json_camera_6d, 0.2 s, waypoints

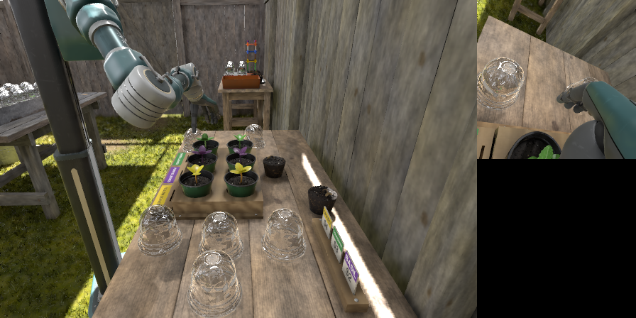R -137 -129 1010, 1 90 44, 39 -41 82, 96, tips 15 -12 123, 21 106 124, 4 107 125, -13 107 122, -28 104 102. Base. Camera 470, -1 -90 -43
{"arm": {"position": [-0.137, -0.129, 1.010], "rotation": [-0.920, -0.164, 0.355, 0.391, -0.412, 0.823], "gripper": 0.096, "thumb": [0.015, -0.012, 0.123], "index": [0.021, 0.106, 0.124], "middle": [0.004, 0.107, 0.125], "ring": [-0.013, 0.107, 0.122], "little": [-0.028, 0.104, 0.102]}, "base": [0.000, 0.000, 0.000]}

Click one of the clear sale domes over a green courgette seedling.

{"arm": {"position": [-0.159, -0.146, 1.057], "rotation": [-0.940, -0.145, 0.310, 0.342, -0.419, 0.841], "gripper": 0.096, "thumb": [0.015, -0.013, 0.123], "index": [0.021, 0.106, 0.124], "middle": [0.004, 0.107, 0.125], "ring": [-0.013, 0.107, 0.122], "little": [-0.028, 0.104, 0.102]}, "base": [0.000, 0.000, 0.000]}
